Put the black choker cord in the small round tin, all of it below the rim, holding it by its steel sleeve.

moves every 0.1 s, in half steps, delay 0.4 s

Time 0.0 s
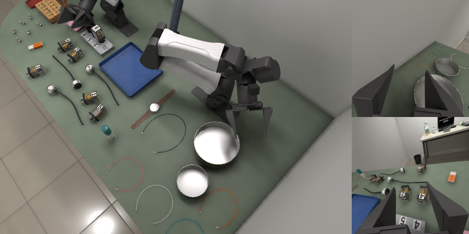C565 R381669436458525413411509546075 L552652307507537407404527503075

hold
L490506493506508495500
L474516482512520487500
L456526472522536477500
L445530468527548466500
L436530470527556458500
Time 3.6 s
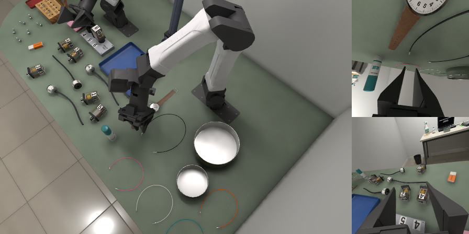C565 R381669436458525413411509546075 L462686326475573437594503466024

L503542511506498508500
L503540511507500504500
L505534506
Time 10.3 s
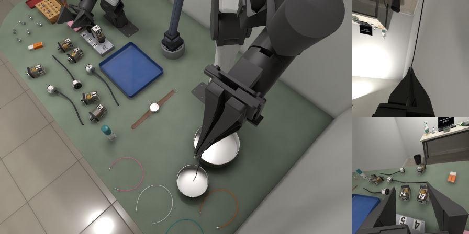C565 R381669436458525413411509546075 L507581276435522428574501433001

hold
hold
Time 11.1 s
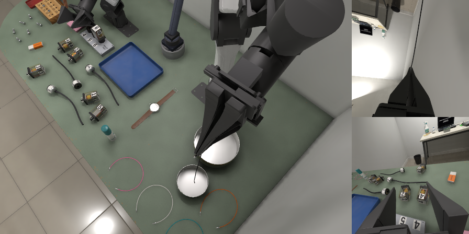C565 R381669436458525413411509546075 L507581276435522428574501433001

hold
hold
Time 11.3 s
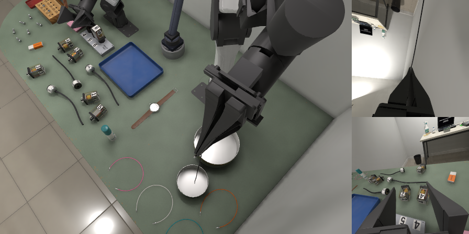C565 R381669436458525413411509546075 L507581276435522428574501433001

hold
hold
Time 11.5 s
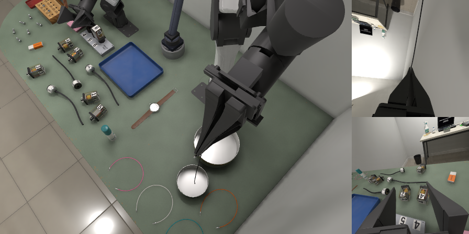C565 R381669436458525413411509546075 L507581276435522428574501433001

hold
hold
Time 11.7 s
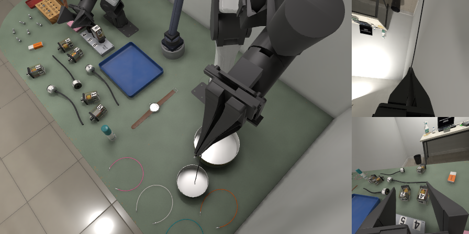C565 R381669436458525413411509546075 L507581276435522428574501433001

hold
hold
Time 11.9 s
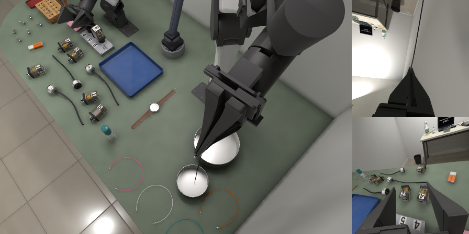C565 R381669436458525413411509546075 L507581276435522428574501433001

hold
hold
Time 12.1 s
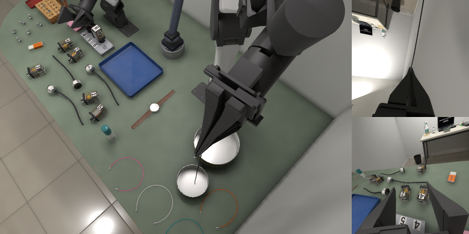C565 R381669436458525413411509546075 L507581276435522428574501433001

hold
hold
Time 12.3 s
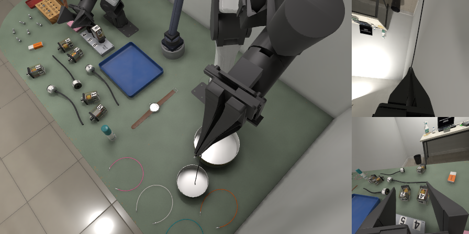C565 R381669436458525413411509546075 L507581276435522428574501433001

hold
hold
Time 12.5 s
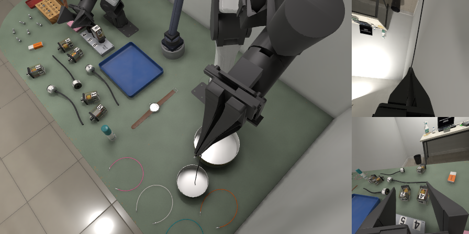C565 R381669436458525413411509546075 L507581276435522428574501433001

hold
L509514497
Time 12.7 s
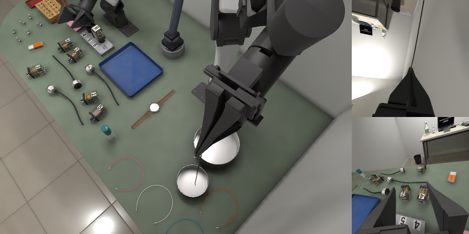C565 R381669436458525413411509546075 L507581276435522428574501433001

L518536497499502498500
L528560504503500497500
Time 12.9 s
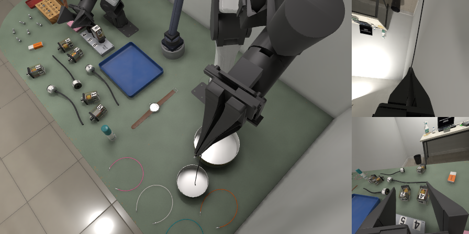C565 R381669436458525413411509546075 L507581276435522428574501433001

L528564517504500495500
L521566534502500494500
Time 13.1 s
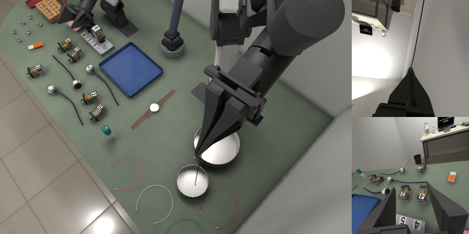C565 R381669436458525413411509546075 L507581275435522428574501433001

L507562544502502494500
L486558546502502494500
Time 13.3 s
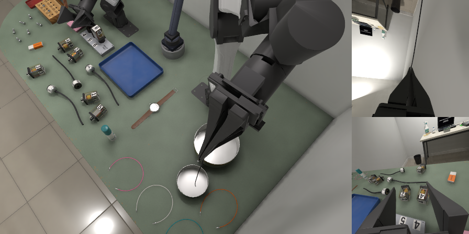C565 R381669436458525413411509546075 L509586275435523428574501433001

L467554538504502495500
L454554519504500495500
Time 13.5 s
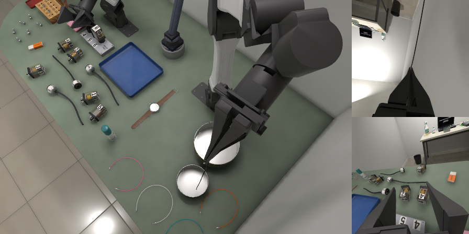C565 R381669436458525413411509546075 L512594277436527428575502434001

L447554496504500495500
L457552468504498495500
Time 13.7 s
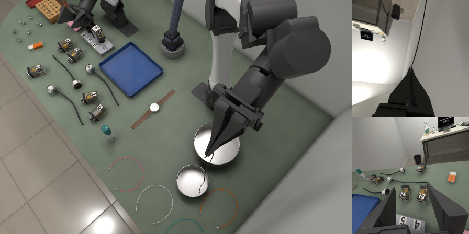C565 R381669436458525413411509546075 L512599281436528429574502433001

L473550450505498497500
L502546444505500497500
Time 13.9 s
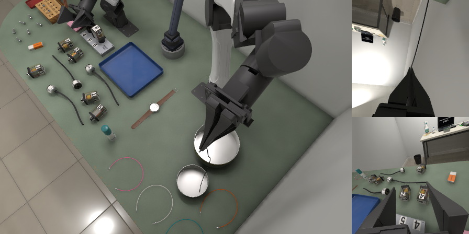C565 R381669436458525413411509546075 L507605284436530430574501433001

L528546450505500497500
L544552474506500495500
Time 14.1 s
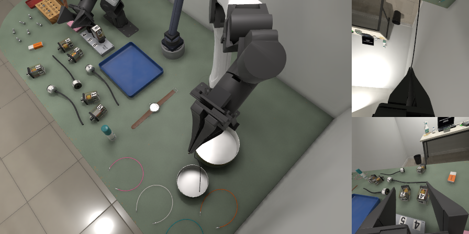C565 R381669436458525413411509546075 L504609283436532430574501433001

L549562498507498496500
L538570520507496496500
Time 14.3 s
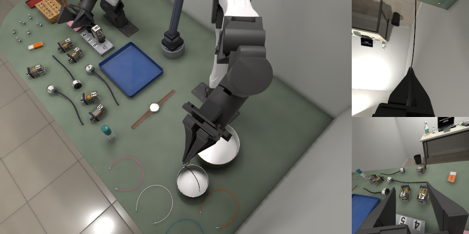C565 R381669436458525413411509546075 L502612278437533430575501433001

L523574534507492496500
L507574538506488495500
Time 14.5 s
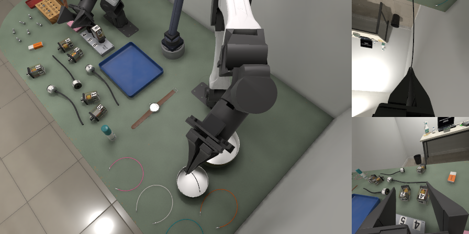C565 R381669436458525413411509546075 L506617274438535430575501434001

L503574532506480494500
L494576527508474494500
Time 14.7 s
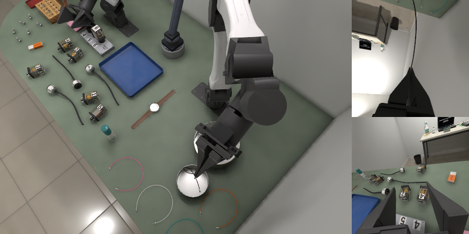C565 R381669436458525413411509546075 L510622274439538431575502434001

L485578523510468495500
L484580518510464495500
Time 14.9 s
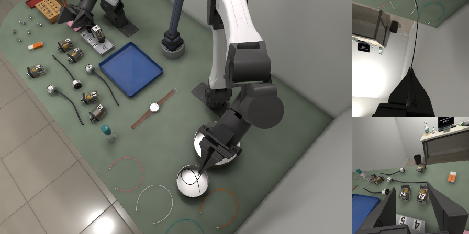C565 R381669436458525413411509546075 L511630278441541431577503436001

L483584516510462495500
L479582513511460497500
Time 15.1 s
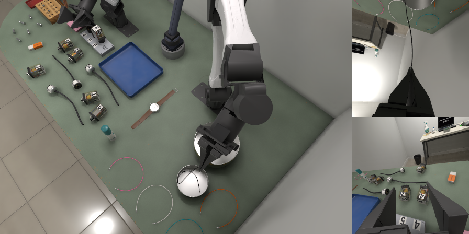C565 R381669436458525413411509546075 L511637281447544428581503442001

L472580508511460499500
L471578499511460499500
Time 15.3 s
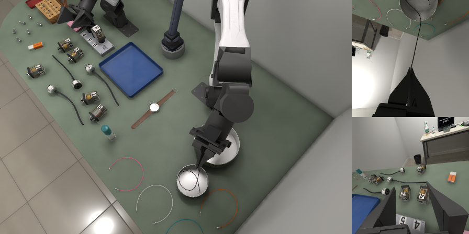C565 R381669436458525413411509546075 L510644283455547424587503451001

L471580493513460500500
L472584487515462500500
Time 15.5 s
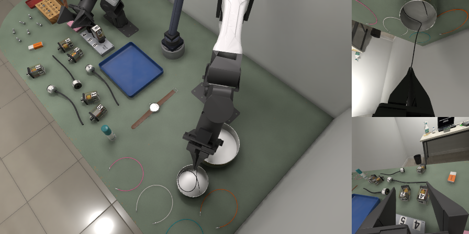C565 R381669436458525413411509546075 L508652284466551421592503462001

L476586482515464500500
L484586478514468502500
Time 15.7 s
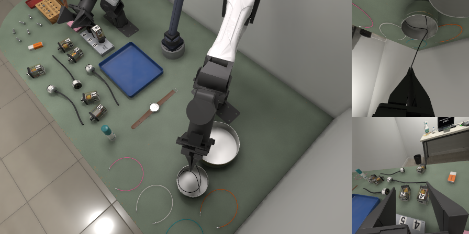C565 R381669436458525413411509546075 L506658285476553419597504474001

L494584477514472502500
L508582481514476502500
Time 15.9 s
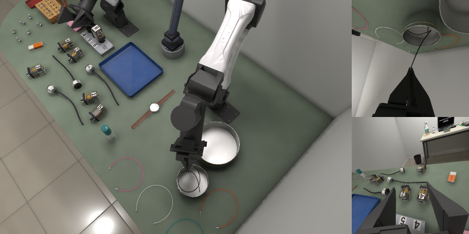C565 R381669436458525413411509546075 L503665284487556419599505487001

L517582484514482502500
L526572489512486502500
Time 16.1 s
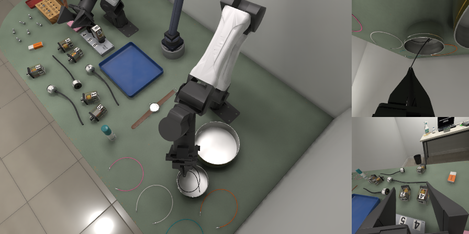C565 R381669436458525413411509546075 L501673282496560420600506499001

L526558491
L516536496506496502500
